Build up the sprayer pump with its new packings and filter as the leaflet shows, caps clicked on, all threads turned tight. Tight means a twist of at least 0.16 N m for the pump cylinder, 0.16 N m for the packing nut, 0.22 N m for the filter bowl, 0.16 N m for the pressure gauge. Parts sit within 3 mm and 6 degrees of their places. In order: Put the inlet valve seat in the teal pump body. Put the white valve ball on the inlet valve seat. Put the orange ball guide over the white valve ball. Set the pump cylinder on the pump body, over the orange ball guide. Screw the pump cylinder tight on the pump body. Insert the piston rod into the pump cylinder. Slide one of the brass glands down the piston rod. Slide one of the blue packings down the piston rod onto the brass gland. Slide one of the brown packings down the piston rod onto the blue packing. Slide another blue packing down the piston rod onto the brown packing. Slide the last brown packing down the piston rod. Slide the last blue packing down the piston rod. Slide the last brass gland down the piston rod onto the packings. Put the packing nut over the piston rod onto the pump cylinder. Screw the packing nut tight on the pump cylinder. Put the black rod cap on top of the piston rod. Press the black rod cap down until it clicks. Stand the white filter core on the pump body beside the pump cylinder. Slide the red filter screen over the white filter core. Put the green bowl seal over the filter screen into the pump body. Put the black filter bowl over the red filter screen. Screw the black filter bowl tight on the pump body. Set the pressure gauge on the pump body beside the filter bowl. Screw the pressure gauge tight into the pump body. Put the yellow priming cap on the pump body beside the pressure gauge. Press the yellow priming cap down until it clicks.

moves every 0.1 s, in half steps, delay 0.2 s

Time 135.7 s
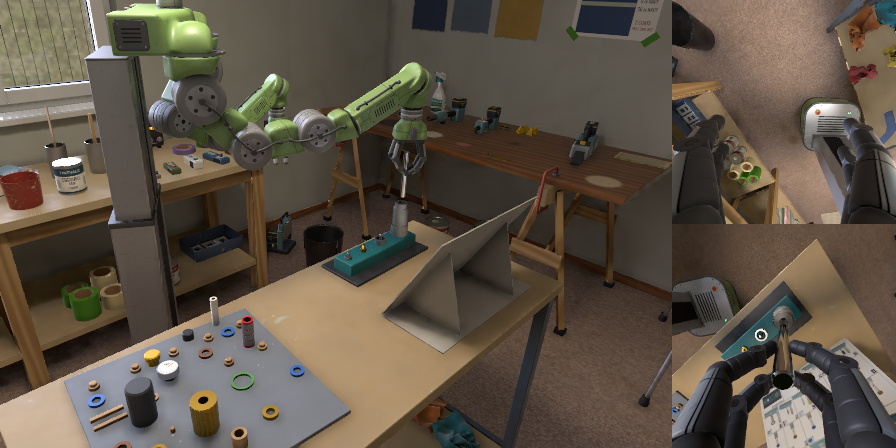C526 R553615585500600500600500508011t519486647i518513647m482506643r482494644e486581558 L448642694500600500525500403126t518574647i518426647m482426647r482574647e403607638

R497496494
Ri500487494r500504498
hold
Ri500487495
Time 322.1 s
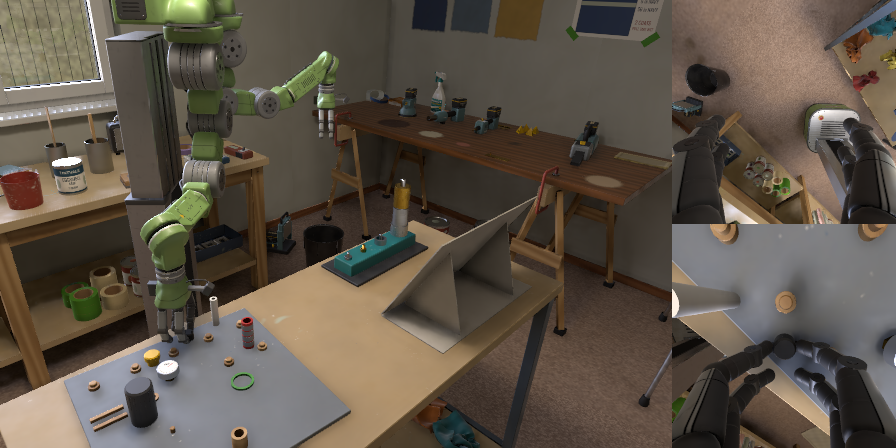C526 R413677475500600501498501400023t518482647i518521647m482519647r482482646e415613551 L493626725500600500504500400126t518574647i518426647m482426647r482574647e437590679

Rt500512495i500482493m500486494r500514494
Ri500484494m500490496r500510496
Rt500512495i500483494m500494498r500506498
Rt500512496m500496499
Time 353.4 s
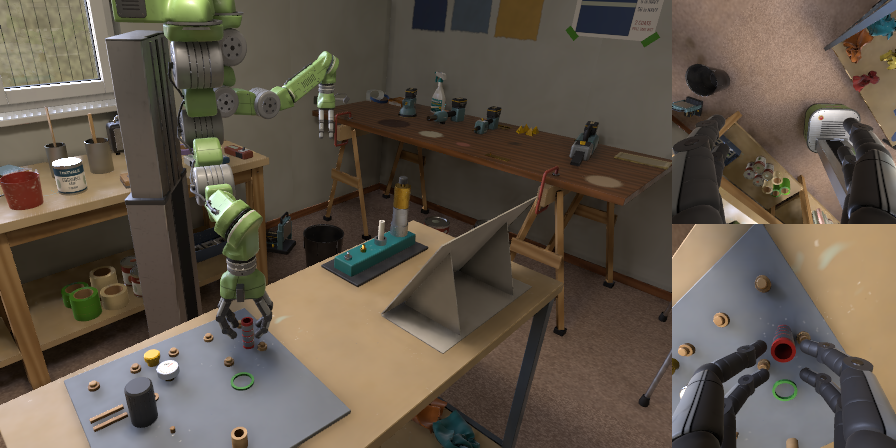C526 R453665464500600500600500505036t519474647i518526647m482526647r482474647e424610535 L493626725500600500504500400126t518574647i518426647m482426647r482574647e437590679

Rt500506500i500495500m500495500r500505500
R498500502m500489500
Rt500506500i500495500m500490500r500505500
R498500500t500506500i500495500m500495500r500506500
Ri500495500m500497500r500505500
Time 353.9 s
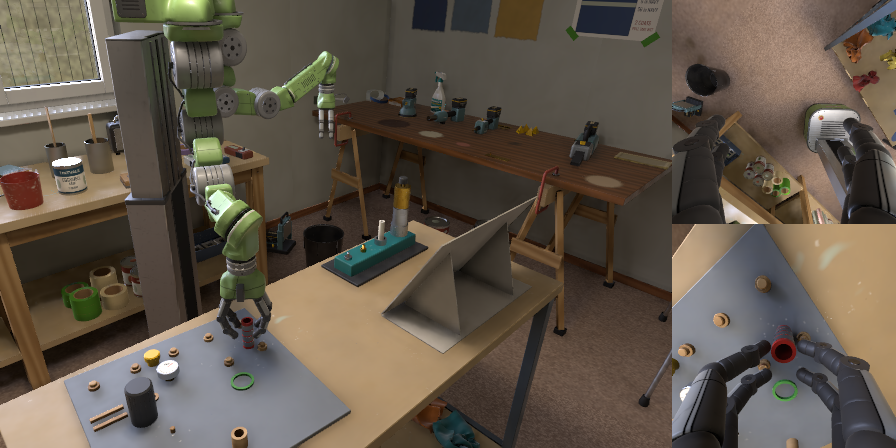C526 R453665464500600500600500505027t519479647i518522647m482520647r482478647e424610536 L493626725500600500504500400126t518574647i518426647m482426647r482574647e437590679

R498500500t500503499i500497499m500498499r500502499
Rt500505497i500492497m500493497r500506497
Rt500509496i500487495m500488496r500510496
Ri500487495m500489496
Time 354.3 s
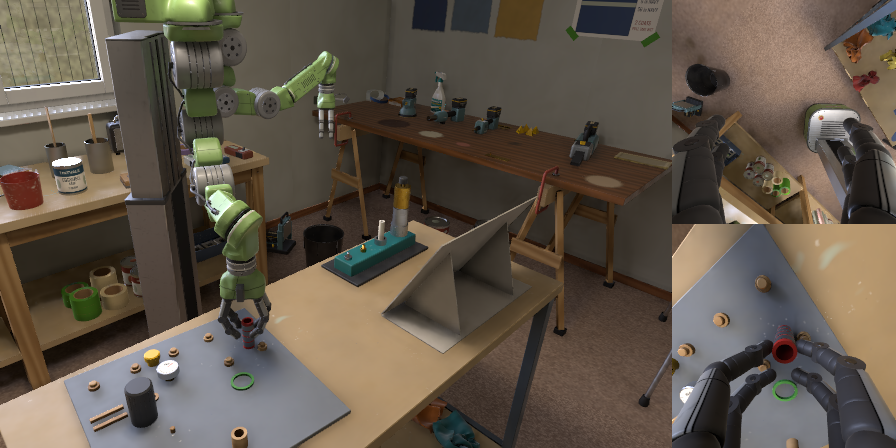C526 R453665464500600500600500505023t519482648i518520647m482516647r482483647e424610536 L493626725500600500504500400126t518574647i518426647m482426647r482574647e437590679

Rr500507498
Rt500510497i500486496m500496499
Rm500497499r500503499
hold
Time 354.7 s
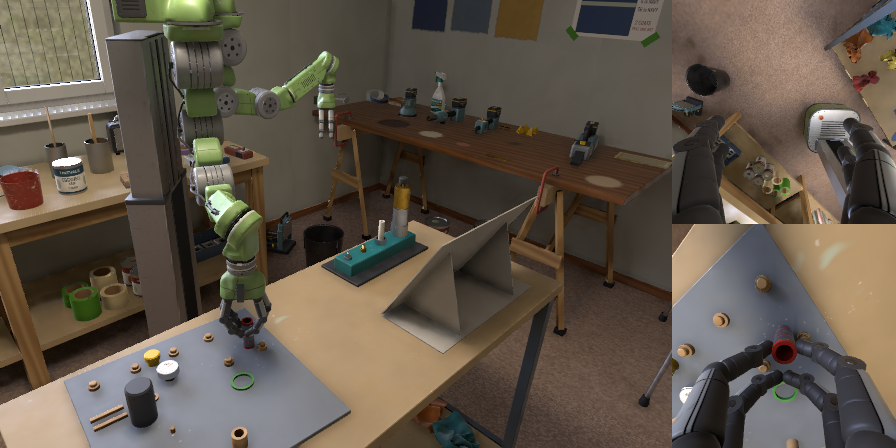C526 R453666464500600500600500505021t519482646i518519646m482505643r482492643e424610536 L493626725500600500504500400126t518574647i518426647m482426647r482574647e437590679

hold
Rt500508497i500488496m500499500r500501500
Rt500507497i500489496m500501500r500499500
R498488500i500490497
R498468500t500506498i500491497m500502501
R509446507t500507497i500489496m500500501
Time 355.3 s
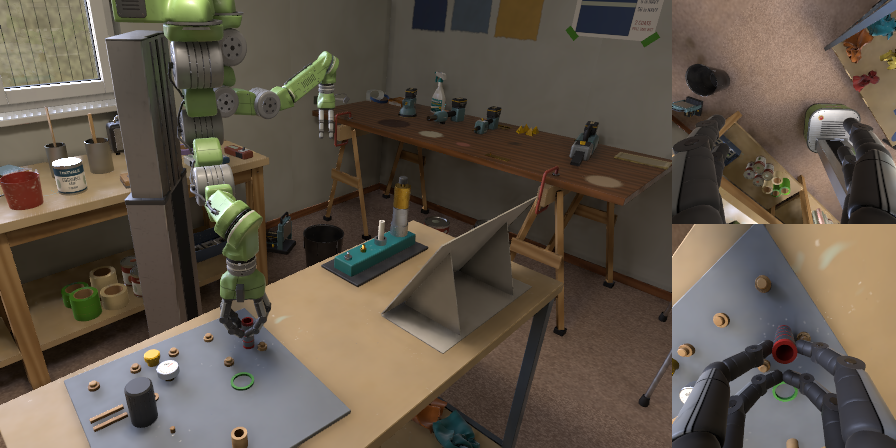C526 R453665464500600500600500505021t519483647i518519647m482506643r482491643e424610536 L493626725500600500504500400126t518574647i518426647m482426647r482574647e437590679

R531432517t500509497i500487495m500498499r500502499
R558432531
R581440543
R596450554m500498499r500502500
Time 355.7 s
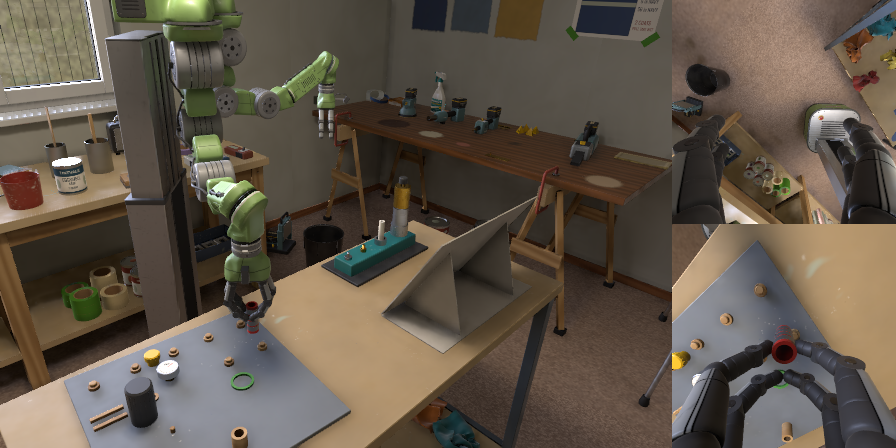C526 R457654467500600499600500505021t519482647i518519646m482506643r482491643e425607536 L493625725500600500504500400126t518574647i518426647m482426647r482574647e437590679

R599456563502502500500
R597462568
R594466572r500502499e531478513 Le500502500
R592470578
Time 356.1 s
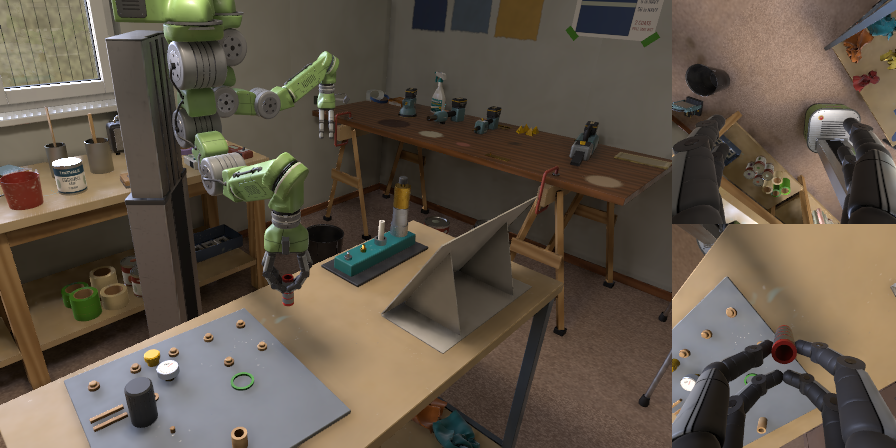C526 R477644479499600499600501504020t519482647i518519646m482505643r482491643e431603537 L493626725500600500504500400126t518574647i518426647m482426647r482574647e437590679

R589472582500502498500
R585474588
R583474591502502498500
R578476593
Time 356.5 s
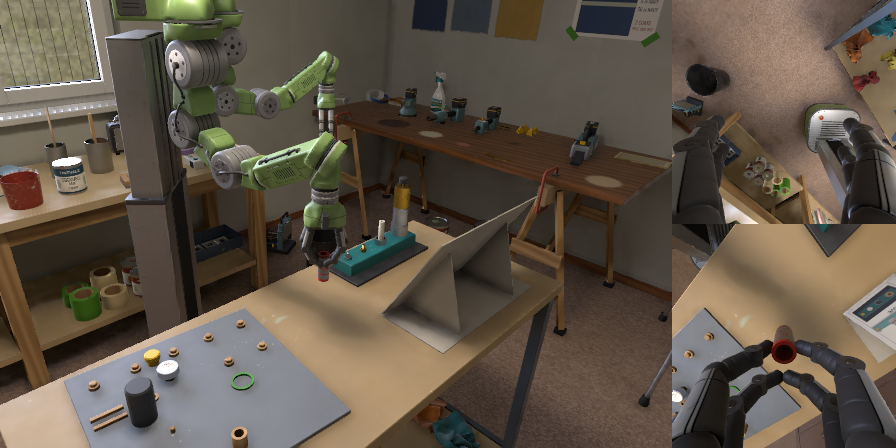C526 R497638495499600499600501503020t519482647i518519646m482505643r482492643e438600540 L493626725500600500504500400126t518574647i518426647m482426647r482574647e437590679

R574478597
R570480600500502498500
R565482604
R561484608
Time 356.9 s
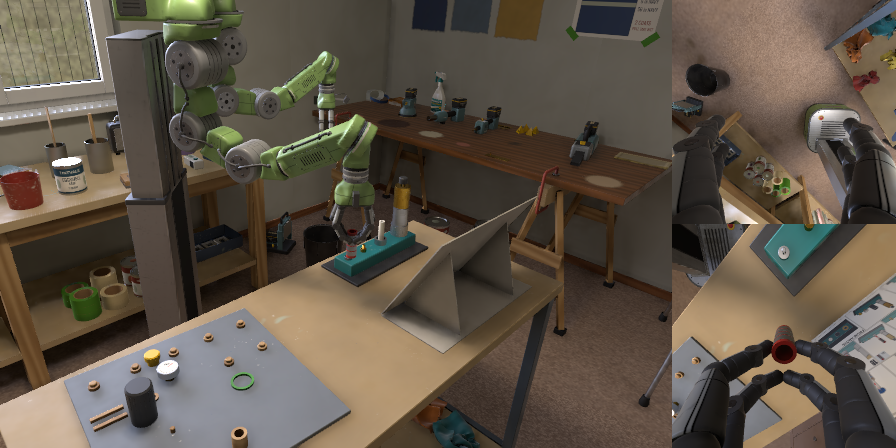C526 R514633516500600499600500502020t519482647i518519646m482505643r482492643e446597544 L493626725500600500504500400126t518574647i518426647m482426647r482574647e437590679

R557484609
R551486611502502498500
R546488614
R541490612
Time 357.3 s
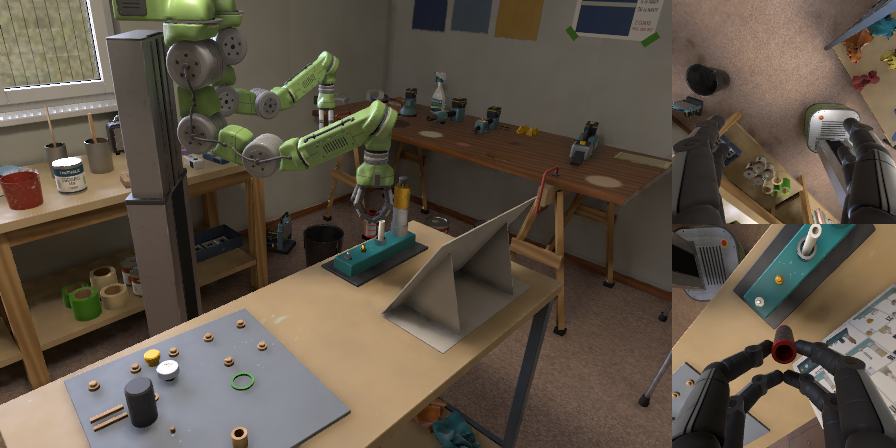C526 R527630539500600499600500501020t519482647i518519646m482505643r482492643e455595550 L493626725500600500504500400126t518574647i518426647m482426647r482574647e437590679

R531494605
R523500584
R513506557
R505508531
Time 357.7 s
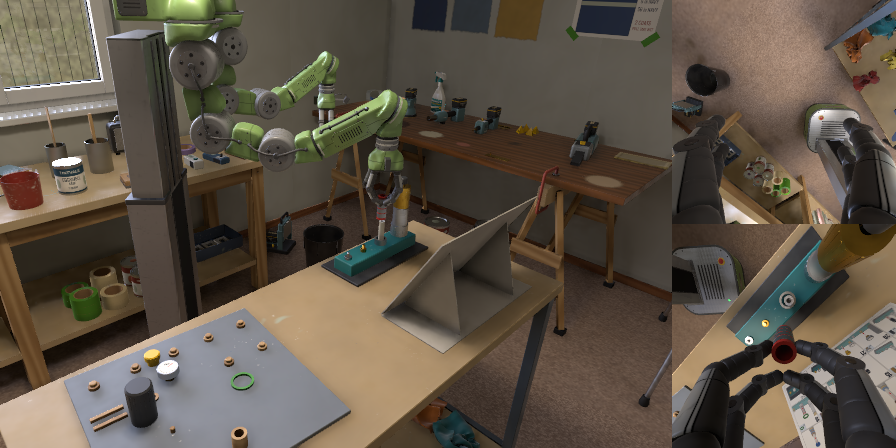C526 R534629559500600499600500500020t519482647i518519646m482505643r482492643e462594559 L493626725500600500504500400126t518574647i518426647m482426647r482574647e437590679

R499504512502500500500
R498500500
hold
hold
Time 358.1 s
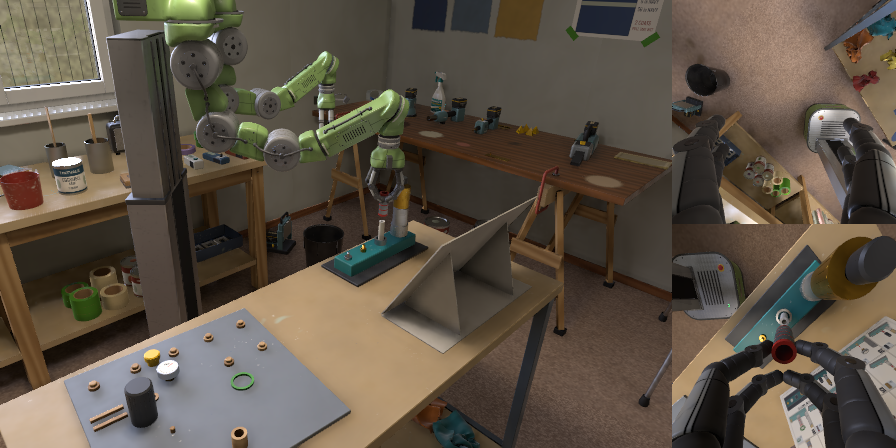C526 R537630568500600500600500500020t519482647i518519646m482505643r482492643e465595562 L493626725500600500504500400126t518574647i518426647m482426647r482574647e437590679

hold
hold
R496498496
hold
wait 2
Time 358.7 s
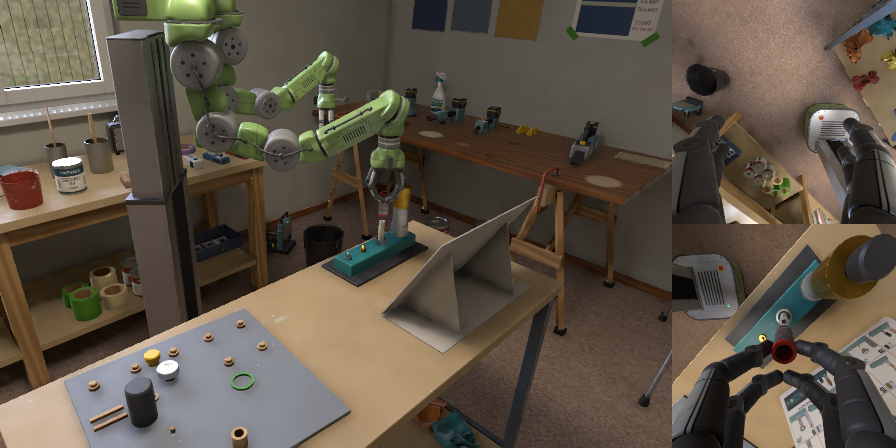C526 R537630568500600500600500500020t519482647i518519646m482505643r482492643e465595562 L493626725500600500504500400126t518574647i518426647m482426647r482574647e437590679

R496502502500500496500
R491508507501500490500
R487514511499500488500
R487514513499500486500e469530505
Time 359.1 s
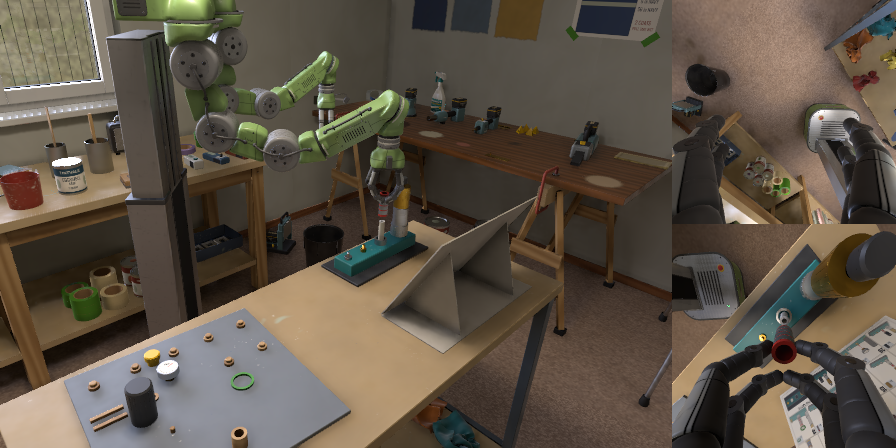C526 R536630568501600500600499500020t519482647i518519646m482505643r482492643e464596562 L493626725500600500504500400126t518574647i518426647m482426647r482574647e437590679

R489516513501500488500
R491516509501500490500
R494516503
R496514500
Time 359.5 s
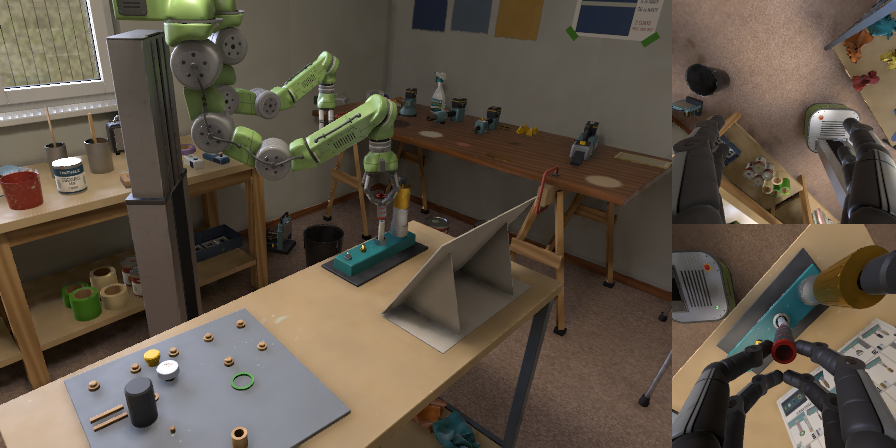C526 R535634571510599500599490500020t519482647i518519646m482505643r482492643e458603563 L493626725500600500504500400126t518574647i518426647m482426647r482574647e437590679

R498510498
R498506498
R500502498
R504500498i501488496m500499500r500501500
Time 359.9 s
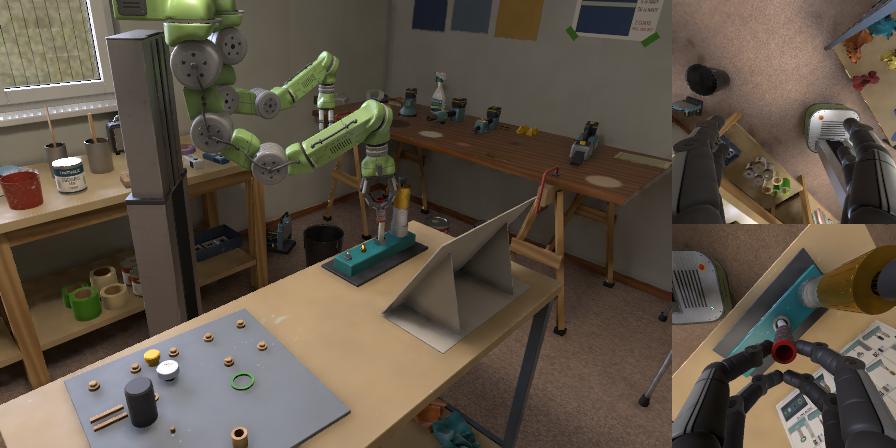C526 R534637571512599500599488500020t519482647i518519646m482505643r482492643e456605563 L493626725500600500504500400126t518574647i518426647m482426647r482574647e437590679

R504500498
R504500498
R506502499500500504500
R506500499501500512500
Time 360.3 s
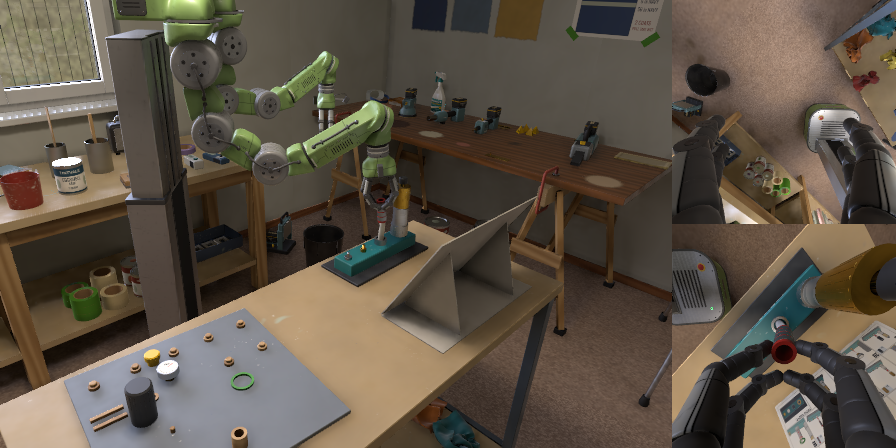C526 R535637571512599500599488500020t519482647i518519646m482506643r482491643e457605563 L493626725500600500504500400126t518574647i518426647m482426647r482574647e437590679

R506500497501500516500t499508497i501489496
R506500499501500516500i501489497m500499500r500501500
R502502498i501490497
R498502498i501490497
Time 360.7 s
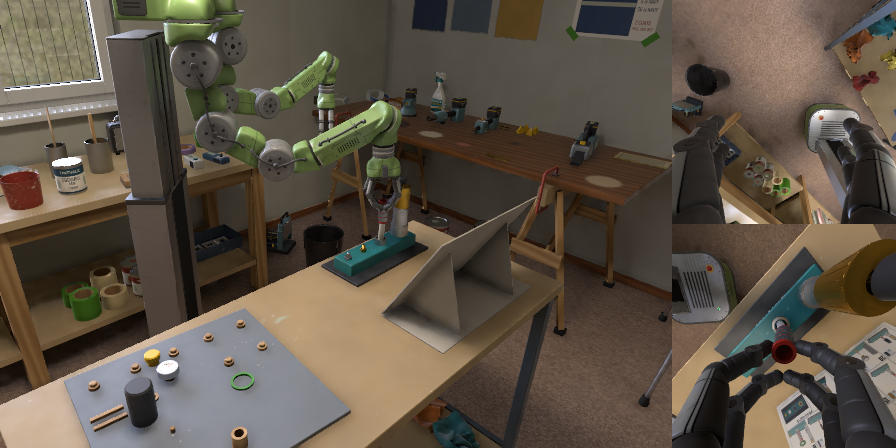C526 R537638571505600500600495500021t519482647i518519646m482506643r482491643e461602563 L493626725500600500504500400126t518574647i518426647m482426647r482574647e437590679

R494502497500502500500
Rt500507498m500500499r500499500
R496498500500500500500
Ri500490497m500501500
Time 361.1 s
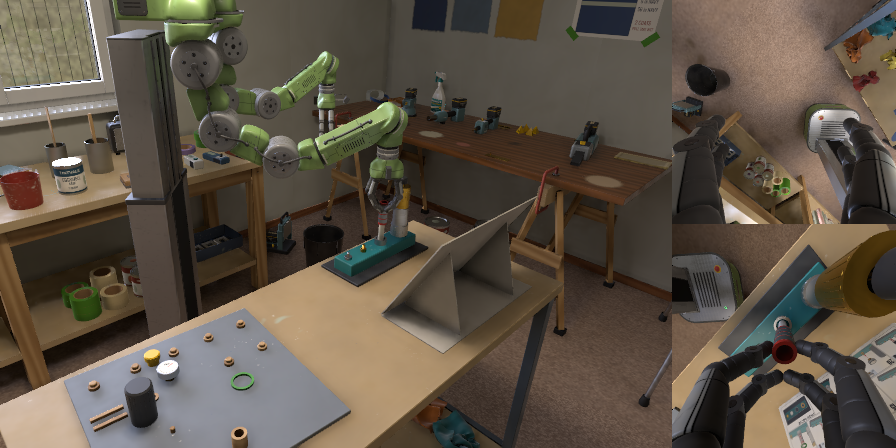C526 R537639571501600500600499500021t518482647i518519647m482506644r482491644e464600563 L493626725500600500504500400126t518574647i518426647m482426647r482574647e437590679

R498502498
R498512498
R498522498
R498536500
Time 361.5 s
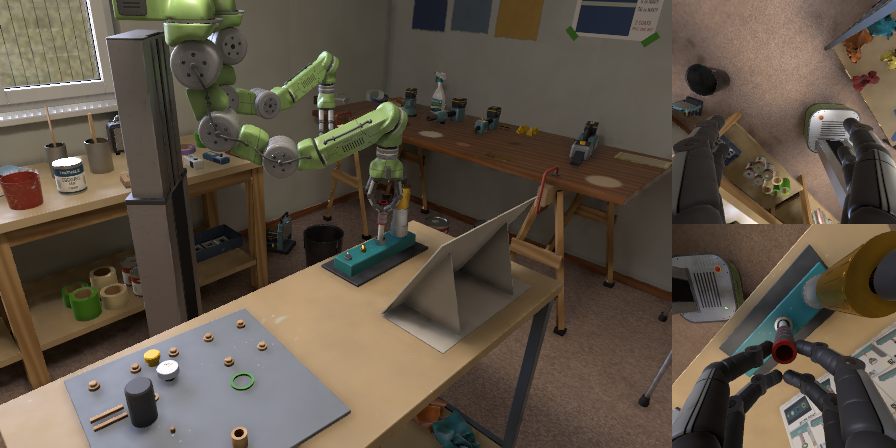C526 R537639571500600500600500500021t518482647i518519647m482506643r482490644e463601563 L493626725500600500504500400126t518574647i518426647m482426647r482574647e437590679

R496542500
R496542498
R496536498
R498526498
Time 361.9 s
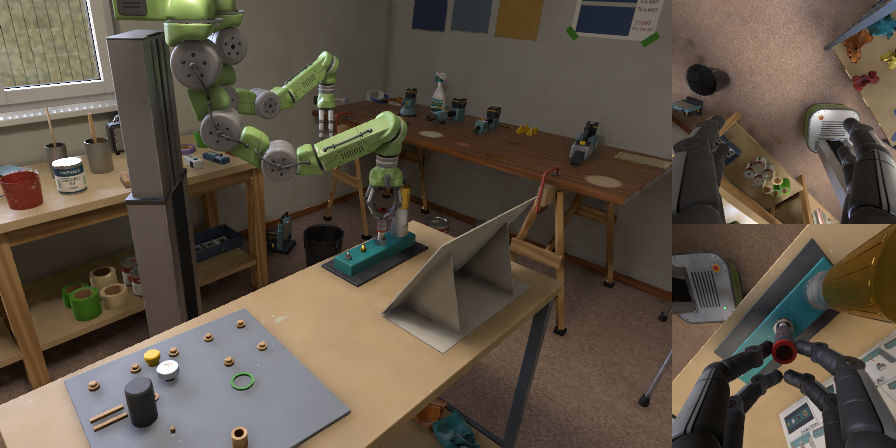C526 R537646571500600500600500500021t518482647i518519647m482506643r482490644e462604563 L493626725500600500504500400126t518574647i518426647m482426647r482574647e437590679

R498516500
R498508498
R498502498
hold
